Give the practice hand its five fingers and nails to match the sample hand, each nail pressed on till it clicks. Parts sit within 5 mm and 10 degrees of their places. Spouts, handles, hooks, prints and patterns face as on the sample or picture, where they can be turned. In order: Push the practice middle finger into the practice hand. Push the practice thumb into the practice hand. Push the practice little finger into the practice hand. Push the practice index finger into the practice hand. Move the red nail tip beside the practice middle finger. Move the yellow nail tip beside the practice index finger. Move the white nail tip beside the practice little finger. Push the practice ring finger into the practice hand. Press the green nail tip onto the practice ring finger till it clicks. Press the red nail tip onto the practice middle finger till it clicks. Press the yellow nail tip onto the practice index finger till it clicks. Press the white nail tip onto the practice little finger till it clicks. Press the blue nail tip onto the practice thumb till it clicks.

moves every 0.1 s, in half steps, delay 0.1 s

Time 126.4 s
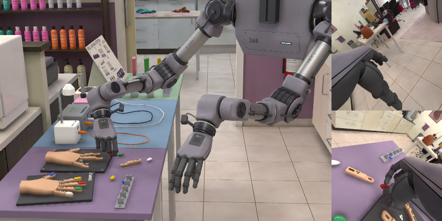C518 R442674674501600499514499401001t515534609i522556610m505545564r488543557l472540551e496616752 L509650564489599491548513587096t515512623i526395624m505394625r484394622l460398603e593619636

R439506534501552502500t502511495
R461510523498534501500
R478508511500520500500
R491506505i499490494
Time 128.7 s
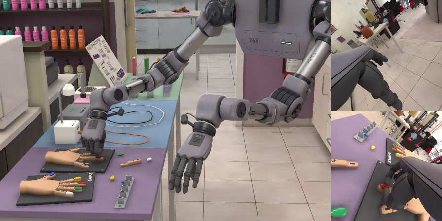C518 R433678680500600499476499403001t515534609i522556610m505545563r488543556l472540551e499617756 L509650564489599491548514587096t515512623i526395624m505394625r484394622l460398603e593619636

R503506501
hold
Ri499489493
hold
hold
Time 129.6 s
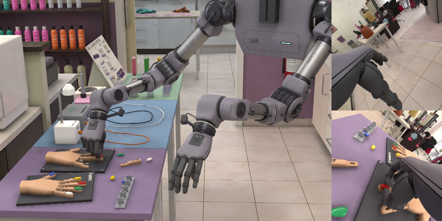C518 R433679680500600499476498403002t515533609i522556609m505545563r488543556l472540551e499617756 L509650564489599491548514587096t515512623i526395624m505394625r484394622l460398603e593619636

R505508503t503515493i499487492
hold
hold
R505514503
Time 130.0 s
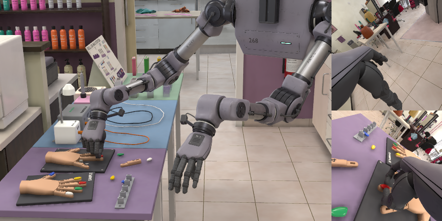C518 R433679680499600498476498403002t515533609i522556609m505545563r488543556l472540551e499617756 L508650564489599491548514587096t515512623i526395624m505394625r484394622l460398603e593619636

R507518502
R508522504
R510526505t503517492i499486492
R510526505t504521489
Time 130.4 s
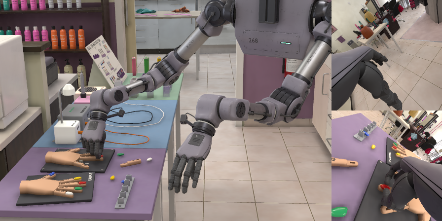C518 R433680680499600498476498403002t515532610i522554606m505545563r488543556l472540551e499618756 L508650564489599491548514587096t515512623i526395624m505394625r484394622l460398603e593619636

R513528506i499486494
R513528506t504523487i499485493
Rt505525486i499484493
Rt505526485i499483492
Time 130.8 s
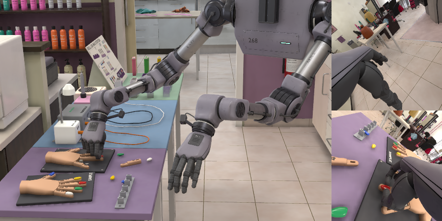C518 R433680680499600498476498403002t514532609i522553604m505545563r488543556l472540551e500618755 L508650564489599491548514587096t515512623i526395624m505394625r484394622l460398603e593619636

Rt505527485i499482492
R506502500500500500500t505527484
hold
Ri499482490
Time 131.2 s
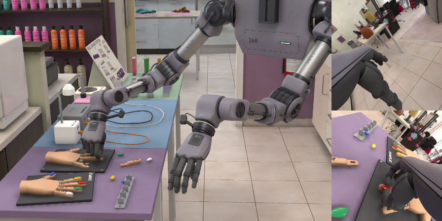C518 R433679680499600499476499403001t514531611i521551605m505545563r488543556l472540551e499618756 L509650564489599491548514587096t515512623i526395624m505394625r484394622l460398603e593619636

Rt507528482i499485493
Rt506525484i499491498
Rt507526484i499492501
Ri499492500
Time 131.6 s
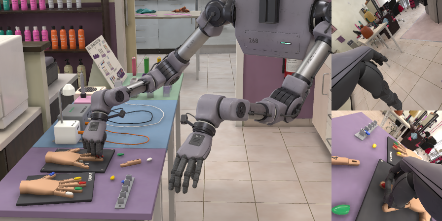C518 R434680681499600499476499403000t512539608i520539598m505545563r488543556l472540551e499618756 L509650564489599491548514587096t515512623i526395624m505394625r484394622l460398603e593619636

R501500497t509526483i500493499
Rt504492502i501518512
Ri502521511m500499505r500498504l500499503
Ri502521510m500499507r500498506l500498505
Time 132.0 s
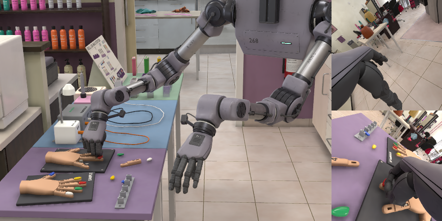C518 R434679680499600498476498403000t511547606i520536599m505545563r488543556l472540551e499617756 L509650564489599491548514587096t515512623i526395624m505394625r484394622l460398603e593619636

Rm500499508r500498507l500498506
Ri501514509m500500505r500499505
Rt508521485i499490495m500500499r500500499l500501499
R500502500t506523484i498482487m500500497l500500497
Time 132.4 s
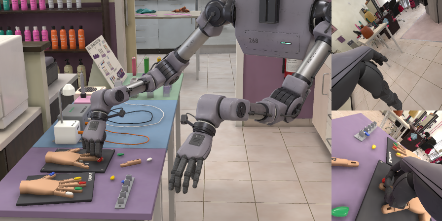C518 R434680680499600498476498403000t514539608i521553608m505544572r489540564l473538558e499618756 L509650564489599491548514587096t515512623i526395624m505394625r484394622l460398603e593619636

R500508500502500499500t504516489i499486489l500500498
R504522501506500498500t504504496i500496496m500500502r500499502l500499502
R506522500508498499500t502492503i501507502m500500505r500499504l500500504
R506516500508500499500t501488505i501511505m500500505r500499504l500500504
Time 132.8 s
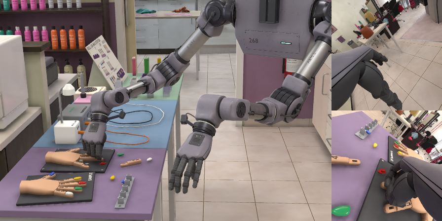C518 R434681680499600501476501403000t512545603i521548604m505543570r489540563l473537556e500619754 L508650564489599491548514587096t515512623i526395624m505394625r484394622l460398603e593619636

R506516500508500499500i501512506r500500503
R506516498510500499500i501512507
Rt502494505i501511508
R509518503t502497503i501506505
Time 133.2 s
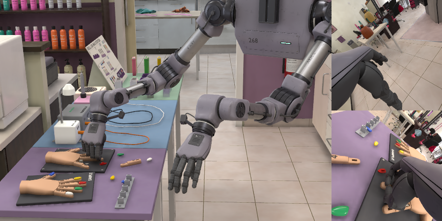C518 R434681680499600506477506403000t514538605i522553605m505543574r489540566l473538559e500620751 L508650564489599491548514587096t515512623i526395624m505394625r484394622l460398603e593619636

Rt502502501i500501502m500500497r500500498l500500498
Rt502506499i500497500r500500497
Rt502508498i500495499m500500497r500500497l500500497
R510506505499500498500m500500497r500500497
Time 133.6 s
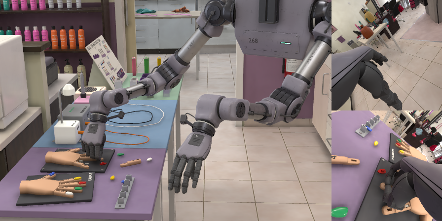C518 R434681679499600506477506403000t516541604i521552604m505543571r489540564l473538557e500620751 L508650564489599491548514587096t515512623i526395624m505394625r484394622l460398603e593619636

R511488507496500499500t501503500i500497501m500500497r500500497l500500498
R506470506489500499500t501503500m500500497r500500497l500500498
R501458502487500500500t500494504i500505504m500500505r500500504l500500504
R497468499492500501500t500495503l500500504
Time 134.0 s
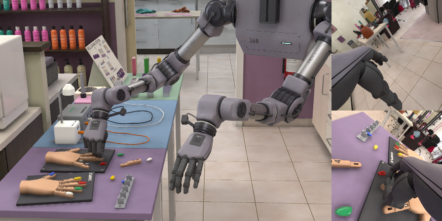C518 R435676680500600500476500403000t516541606i521552607m505543569r489540561l473538556e498616758 L509650564489599491548514587096t515512623i526395624m505394625r484394622l460398603e593619636

R499488498
R502500499
Rt500499500
hold
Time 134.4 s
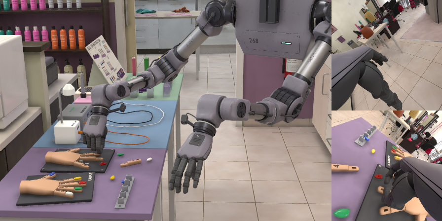C518 R435674680500600499477499403000t515537608i522557610m505544574r489540566l473538559e498615759 L509650564489599491548514587096t515512623i526395624m505394625r484394622l460398603e593619636

L500500500
R500500500
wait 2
R501500497499514498500t500497500i500503500
R502500493499530498500t500494500i501506500
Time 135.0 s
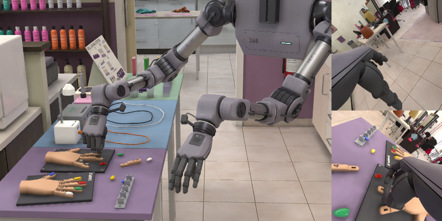C518 R435674680500600499473499404000t515536608i522557610m505544574r489540566l473538559e498615759 L509650564489599491548514587096t515512623i526395624m505394625r484394622l460398603e593619636

R506502487500548500500t500491501i501509500
R509502482500564500500t500490500i501509500
R510502480500574500500
R510502478501580502500
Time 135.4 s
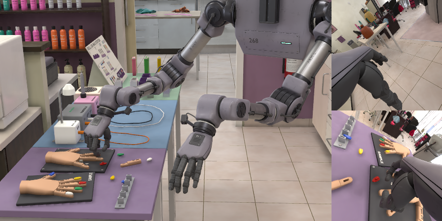C518 R436674677501600499433499426015t515525608i523568610m505544574r489540566l473538559e508624755 L509650564489599491548513587096t515512623i526395624m505394625r484394622l460398603e593619636

R510504478501574502500
R508506481500566500500
R506512486502548499500
R504518492503530501500
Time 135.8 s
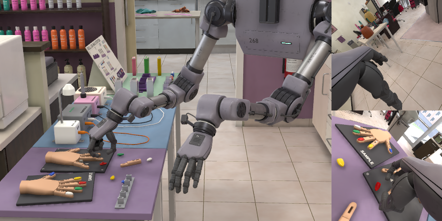C518 R438676673500600499407499464017t515524608i523568610m505544574r489540566l473538559e518633741 L509650564489599491548514587096t515512623i526395624m505394625r484394622l460398603e593619636

R501514497
R502506499500504500500
hold
R500500500
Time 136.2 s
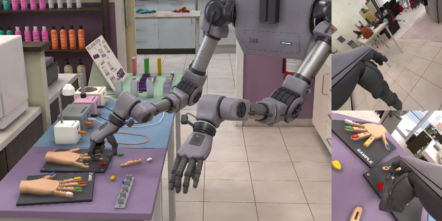C518 R438677672500600499404499471017t515524608i523568610m505544574r489540566l473538559e520634738 L509650564489599491548514587096t515512623i526395624m505394625r484394622l460398603e593619636

R499502498
R498508494503500501500
R497518490
R498520492
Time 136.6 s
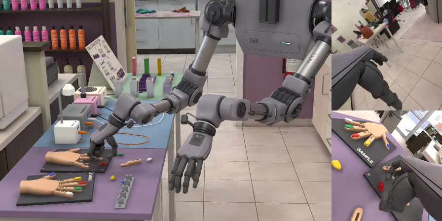C518 R438679671499600500404499471017t515524608i523568610m505544574r489540566l473538559e520635736 L509650564489599491548514587096t515512623i526395624m505394625r484394622l460398603e593619636

R499518498
R500510500
hold
hold
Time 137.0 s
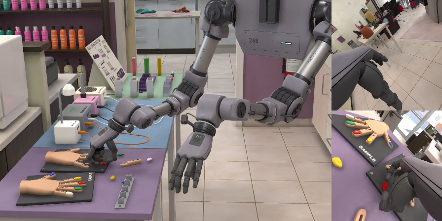C518 R438682671499600500404499471017t515524608i523568610m505544574r489540566l473538559e521635735 L509650564489599491548514587096t515512623i526395624m505394625r484394622l460398603e593619636

R500500500
Rt500502500i500498500
Rt500505500i499495500
hold
Ri499495500
Ri499495500
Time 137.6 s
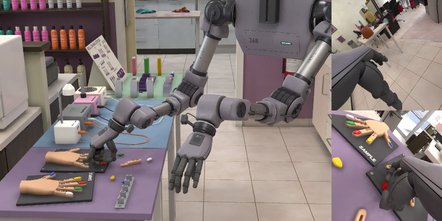C518 R438682671499600500404499471010t515528608i522564610m505544574r489540566l473538559e521635735 L509650564489599491548514587096t515512623i526395624m505394625r484394622l460398603e593619636

Rt500498500i500499499
Rt501501499i500497498m500500498r500500499l500500499
Rt501503499m500500497r500500497l500500497
Rt501504499i500495499m500500497
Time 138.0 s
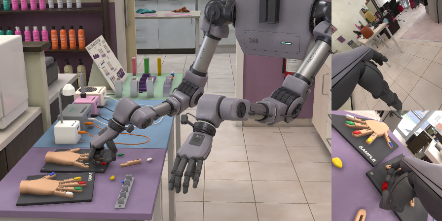C518 R438682671499600500404499471010t516527608i522562609m505544572r489540564l473538558e521635735 L509650564489599491548514587096t515512623i526395624m505394625r484394622l460398603e593619636

Rt500504499m500500497r500500497l500500498
Rm500500497r500500497l500500498
Rt500505498m500500497l500500498
Rm500500497r500500497l500500498
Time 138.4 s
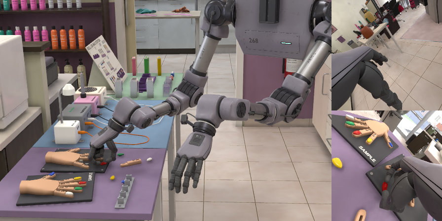C518 R438682671499600500404499471010t515527609i522561610m505544569r489540561l473538555e521635735 L509650564489599491548514587096t515512623i526395624m505394625r484394622l460398603e593619636

hold
R503490501m500500497r500501498l500501498
R503480503
R506474506
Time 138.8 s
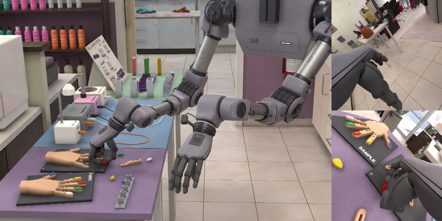C518 R438680671499600500404499471010t515527608i522561610m505544565r488541558l473539553e521635736 L509650564489599491548514587096t515512623i526395624m505394625r484394622l460398603e593619636

R514474512500498500500m500501499r500501499l500501499
R528480523500494500500
R543486537500490500500
R561492552500486500500
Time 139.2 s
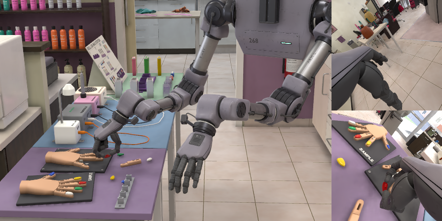C518 R444675676499600500406499467011t515527608i522561610m505545564r488542557l472539552e523634745 L509650564489599491548514587096t515512623i526395624m505394625r484394622l460398603e593619636

R574498562500482500500
R582504566500480500500
R579508563500482500500
R563518553499484498500
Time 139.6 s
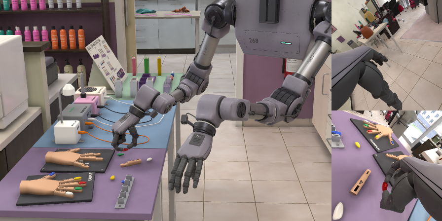C518 R461675690498600500411498454011t515527608i522561610m505545564r488542557l472539552e531628769 L509650564489599491548513587096t515512623i526395624m505394625r484394622l460398603e593619636

R543530537499488498500
R523536520
R511536507
R503522501
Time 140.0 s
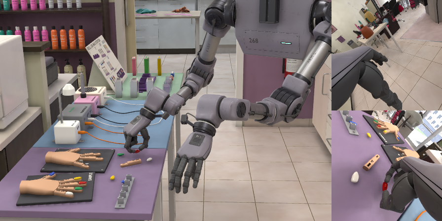C518 R468682695499600500414498449011t515527608i522561610m505545564r488542557l472539552e537626775 L509650564489599491548513587096t515512623i526395624m505394625r484394622l460398603e593619636

hold
R497500499
hold
Rt502504499i500495497
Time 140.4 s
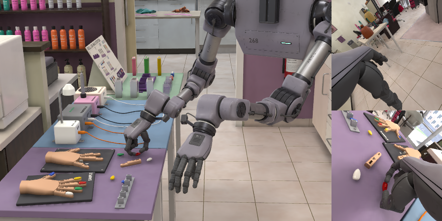C518 R468683695499600500414499450011t515527608i522561610m505545564r488542557l472539552e537626774 L509650564489599491548514587096t515512623i526395624m505394625r484394622l460398603e593619636

R500502500
R498504501500498500500
R498504501
R500504500
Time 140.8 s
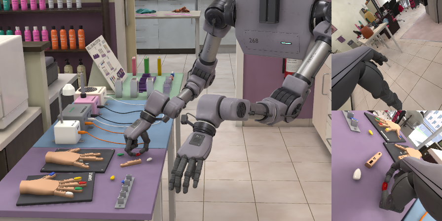C518 R467684695499600499414499449011t516527609i522561609m505545564r488542557l472539552e537626774 L509650564489599491548514587096t515512623i526395624m505394625r484394622l460398603e593619636

hold
hold
Rt500504499i500497499
Rt500501500i500499500
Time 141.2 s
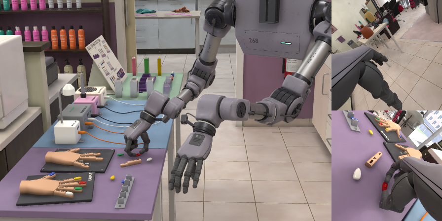C518 R468684695499600499414499449011t516527609i522561609m505545564r488542557l472539552e537626774 L509650564489599491548514587096t515512623i526395624m505394625r484394622l460398603e593619636

Rt500499500i500501500
hold
Rt500498500i500501500
Ri500502500
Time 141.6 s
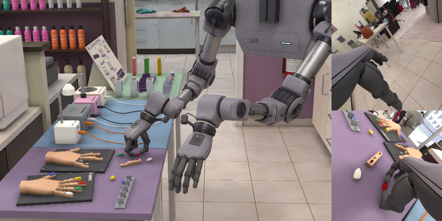C518 R468684695499600500414499449012t516526609i522562610m505545564r488542557l472539552e537626774 L509650564489599491548514587096t515512623i526395624m505394625r484394622l460398603e593619636

Rt500497500i500504500
Rt500499500i500505500m500499505r500499504l500499504
Rt500501500m500499507r500499505l500498505
Rm500499507r500498506l500498505
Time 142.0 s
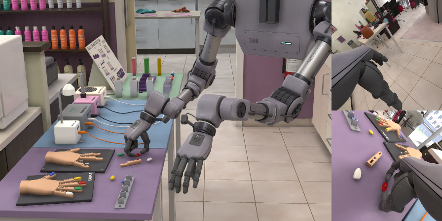C518 R468684695499600500414499449016t515524609i523567610m505544568r489541560l473538555e537626774 L509650564489599491548514587096t515512623i526395624m505394625r484394622l460398603e593619636

Rm500500505r500499505l500499504
Rm500500503
hold
Rm500500501r500500501
hold
R498496501499500498500t500499500i500502500
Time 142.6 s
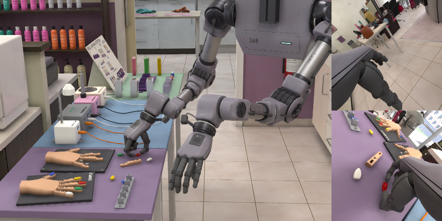C518 R468684695499600499414499449015t516525609i523567610m505543574r489540566l473537559e537626774 L509650564489599491548514587096t515512623i526395624m505394625r484394622l460398603e593619636

R498480501
R499462503496500495500i500501500
R497456505481500481500
R497464509466502465500
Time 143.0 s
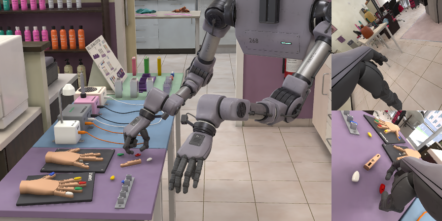C518 R468679695503600496414500449017t515524609i523569610m505543574r489540566l473537559e528618781 L509650564489599491548514587096t515512623i526395624m505394625r484394622l460398603e593619636

R497484511457502457500
R499506509457502457500
R499524504466502467500
R499530503481502481500
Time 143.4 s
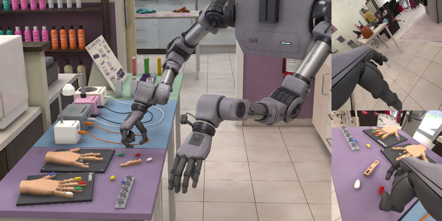C518 R468677696531590468415510448017t516524609i523569610m505543574r489540566l473537559e511599790 L509650564489599491548514587096t515512623i526395624m505394625r484394622l460398603e593619636

R500520500491502492500
hold
hold
hold
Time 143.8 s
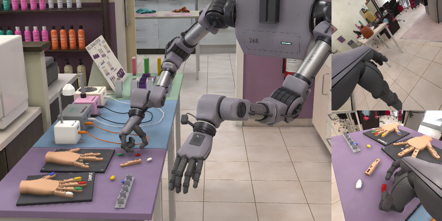C518 R468680696535585462415512448017t515524609i523569610m505543574r489540566l473537559e512601790 L509650564489599491548514587096t515512623i526395624m505394625r484394622l460398603e593619636

R501510497501502502500
R503520495501506502500
R505522494
R501518497
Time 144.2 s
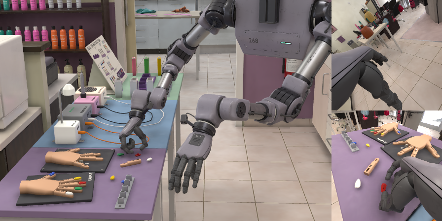C518 R469683695534586461414511451017t515524609i523569610m505543574r489540566l473537559e517606788 L509650564489599491548514587096t515512623i526395624m505394625r484394622l460398603e593619636

R497510499
hold
hold
Rt500502500i500498500
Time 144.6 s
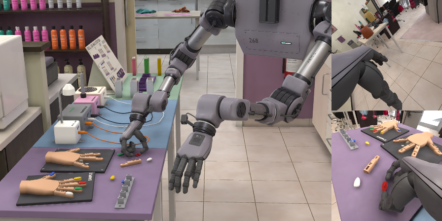C518 R469685695534586461414511451016t515524609i523569610m505543574r489540566l473537559e518608787 L509650564489599491548514587096t515512623i526395624m505394625r484394622l460398603e593619636

Rt500506500i500495500
Rt500505500
Ri500495500
Ri500495500
Rt500498499i500499499
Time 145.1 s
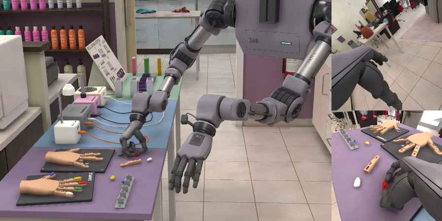C518 R469685695533586461414511451010t515529609i522564610m505543574r489540566l473537559e518608787 L509650564489599491548514587096t515512623i526395624m505394625r484394622l460398603e593619636

Rt501501498i500497498m500500498r500501498l500500499
Rt501502498m500500497r500500497l500500497
Rt500504499i499495499m500500497r500500497
Rm500500497r500500497l500500497
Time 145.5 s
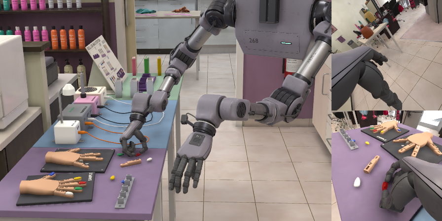C518 R469685695534586461414511451010t516528608i522562609m505543572r489540564l473537557e518608787 L509650564489599491548514587096t515512623i526395624m505394625r484394622l460398603e593619636

Rm500500497r500500497l500500498
Rt501505498m500500497r500500497l500500498
Rm500500497r500500497l500501498
Rm500500497r500501498
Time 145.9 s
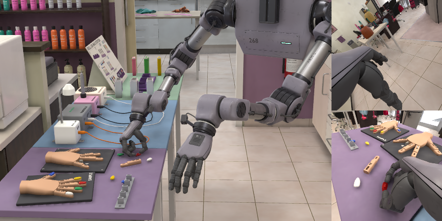C518 R468684695533586461414511451010t515527609i522561610m505544568r489540560l473537554e518608787 L509650564489599491548514587096t515512623i526395624m505394625r484394622l460398603e593619636

hold
R503502501m500501498r500501499l500501499
hold
hold
R503492501
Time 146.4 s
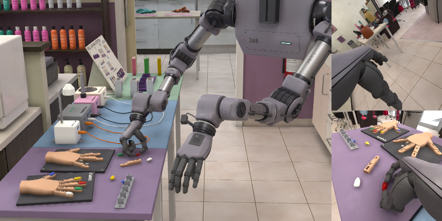C518 R468684695533586461414511451011t516527608i522562610m505544565r488541558l473539553e518608787 L509650564489599491548514587096t515512623i526395624m505394625r484394622l460398603e593619636

R502480499502500499500
R499470496
R498466492503498501500
R498468488506492505500
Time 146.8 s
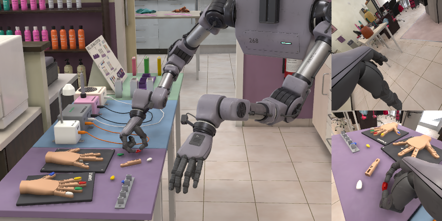C518 R469679694533587463414512450010t516527608i522562610m505545565r488541558l473539553e514602789 L509650564489599491548514587096t515512623i526395624m505394625r484394622l460398603e593619636

R498470482509486510500
R495474466518478517500
R494482449525470526500
R494490435529462533500
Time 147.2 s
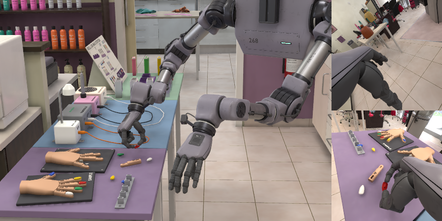C518 R467674688526594479422508438010t516527608i522562610m505545565r488541558l473539553e513608784 L509650564489599491548514587096t515512623i526395624m505394625r484394622l460398603e593619636

R495496426532456540500
R495498420532452547500
R496498422528454550500
R496498428523458547500
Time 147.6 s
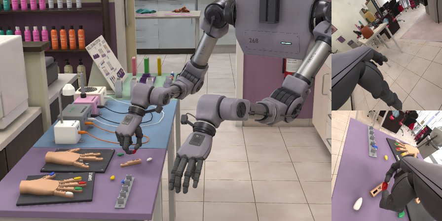C518 R465673672496600506445502417010t516527608i522562610m505545565r488541558l473539553e528633755 L509650564489599491548514587096t515512623i526395624m505394625r484394622l460398603e593619636

R495500439518462545500
R496500453511470534500
R499500469505480523500
R498500486502490512500
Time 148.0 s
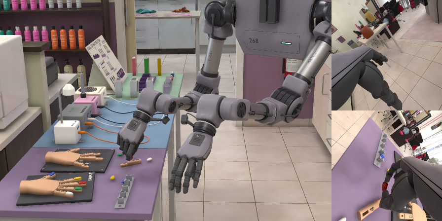C518 R463673662469594511464499407010t516527608i522562610m505545565r488541558l473539553e538639738 L509650564489599491548514587096t515512623i526395624m505394625r484394622l460398603e593619636

hold
hold
hold
R503504501504502513500t500504499i500495497r500501499
R503506501507502529500
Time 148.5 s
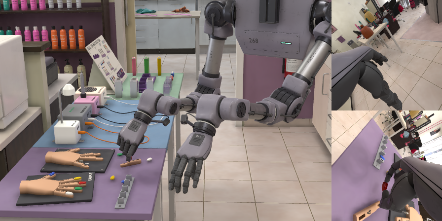C518 R462673661466593511466499406010t516527608i522562610m505545565r488541558l473539553e541640737 L509650564489599491548514587096t515512623i526395624m505394625r484394622l460398603e593619636

R506512500509504541500
R506514500512506551500
R506514500513506555500
R506512498513506553500
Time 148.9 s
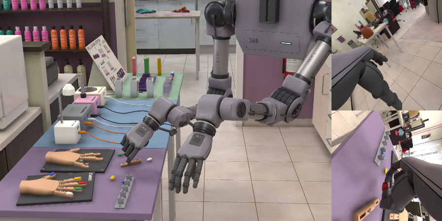C518 R462674662438576520463495407011t515527609i522561609m505545565r488542557l473539553e556640733 L509650564489599491548514587096t515512623i526395624m505394625r484394622l460398603e593619636

R506512500511506549500
R506512498509506548500
R504514499508506544500
R502514499506506540500
